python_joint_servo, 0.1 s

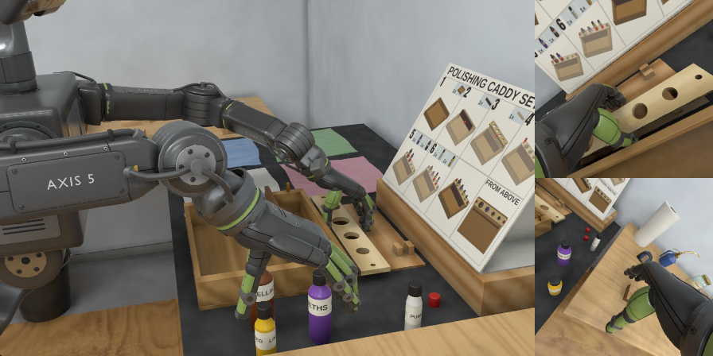R joints 41 114 -37 116 102 -52 12, 371 -468 213, 0 0 -100, 100 0 0, 96, tips 15 -12 123, 21 106 124, 4 106 125, -13 107 122, -28 104 102. L joints 80 16 -90 76 -132 64 -110, 611 6 31, 0 -8 -100, -100 2 0, 68, tips 15 -5 125, 21 -88 125, 5 -88 125, -13 -89 122, -27 -90 109. Torso joints 372. Base. Camera 244 -988 591, 18 91 -39, 98 -21 -5
right.servo_j([0.718, 1.997, -0.640, 2.018, 1.780, -0.908, 0.217])
right.gripper.move(0.096)
right.move_thumb(0.015, -0.012, 0.123)
right.move_index(0.021, 0.106, 0.124)
right.move_middle(0.004, 0.106, 0.125)
right.move_ring(-0.013, 0.107, 0.122)
right.move_little(-0.028, 0.104, 0.102)
left.servo_j([1.390, 0.271, -1.571, 1.325, -2.298, 1.126, -1.913])
left.gripper.move(0.068)
left.move_thumb(0.015, -0.005, 0.125)
left.move_index(0.021, -0.088, 0.125)
left.move_middle(0.005, -0.088, 0.125)
left.move_ring(-0.013, -0.089, 0.122)
left.move_little(-0.027, -0.090, 0.109)
torso.move(0.372)
base.move(0.000, 0.000, 0.000)

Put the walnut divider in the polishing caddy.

left.servo_j([1.386, 0.271, -1.574, 1.323, -2.302, 1.122, -1.911])
left.gripper.move(0.069)
left.move_thumb(0.016, -0.005, 0.125)
left.move_index(0.022, -0.088, 0.125)
left.move_little(-0.027, -0.092, 0.109)
